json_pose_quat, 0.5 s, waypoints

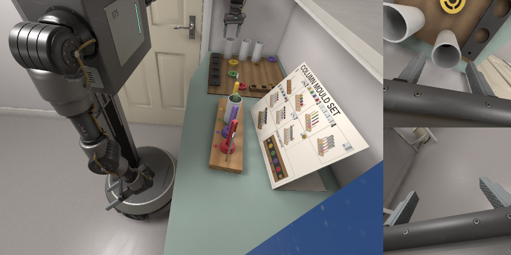R 16 -327 587, -71 -60 -37, -47 79 -39, 110. L 479 652 1012, -1 0 -100, -94 -34 1, 71. Base. Camera 447 -599 1487, -11 66 -74, 98 18 2
{"right": {"position": [0.016, -0.327, 0.587], "rotation": [0.476, 0.112, -0.819, 0.301], "gripper": 0.110}, "left": {"position": [0.479, 0.652, 1.012], "rotation": [0.002, 0.818, -0.575, -0.002], "gripper": 0.071}, "base": [0.000, 0.000, 0.000]}

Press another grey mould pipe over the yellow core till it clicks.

{"left": {"position": [0.481, 0.651, 0.997], "rotation": [-0.002, 0.817, -0.577, -0.003]}}
